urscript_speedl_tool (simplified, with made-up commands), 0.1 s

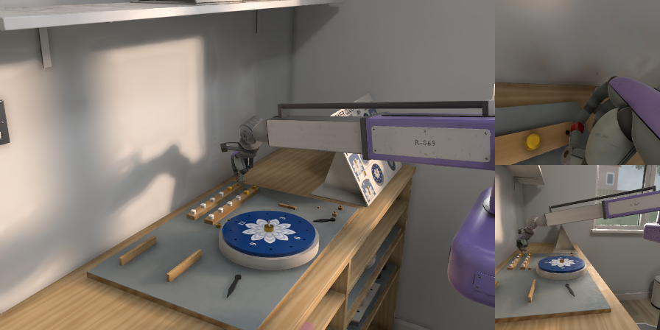R -24 607 1522, 0 100 0, -27 0 96, 0, tips 18 34 104, 18 61 105, 6 34 81, -8 30 74, -18 32 66. Base. Camera 650, 0 34 94, 100 -1 0

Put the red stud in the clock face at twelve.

speedl(in_tool([0.031, -0.109, -0.104, 0.00, 0.00, 0.00]), a=5)
rq_move(254)
set_thumb([0.000, 0.000, 0.000])
set_index([0.000, 0.000, 0.000])
set_middle([0.000, 0.000, 0.000])
set_ring([0.000, 0.000, 0.000])
set_little([0.000, 0.000, 0.000])
set_base([0.000, 0.000, 0.00])
